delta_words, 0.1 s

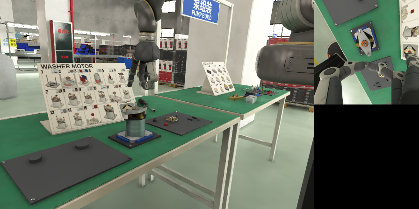R -37 141 810, 1 100 -1, -41 2 91, 5, tips 0 -17 157, 30 111 168, 0 12 160, -30 111 167. Base. Camera 328, 1 24 97, 100 -5 0

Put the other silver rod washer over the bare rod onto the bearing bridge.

R left 38 down 11 near 35 ccw 9 close 5t500502499i500500500m500496498r500500500 B500500500
